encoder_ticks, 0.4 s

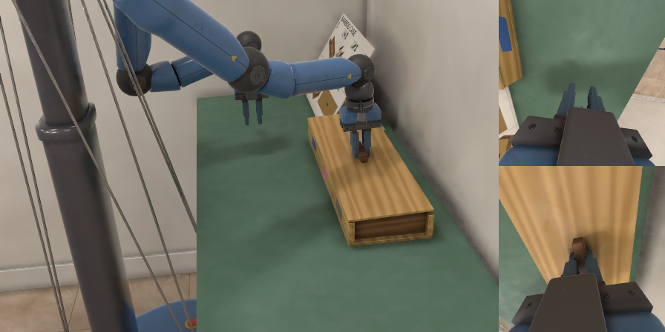R joints -27 39 44 -1 -81 -63, 593 42 91, 4 0 -100, 100 1 4, 18. L joints 15 -15 118 0 -104 -104, 331 280 103, 0 0 -100, -100 0 0, 26. Torso joints 785. Base. Camera 258 -1341 825, 3 88 -47, 100 -7 -7
1738,2488,2554,2034,1123,1330,18,2214,1878,3395,2050,870,859,26,785,0,0,2048

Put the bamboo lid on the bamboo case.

1744,2529,2467,2045,1148,1324,0,2214,1877,3395,2050,870,860,26,785,0,0,2048
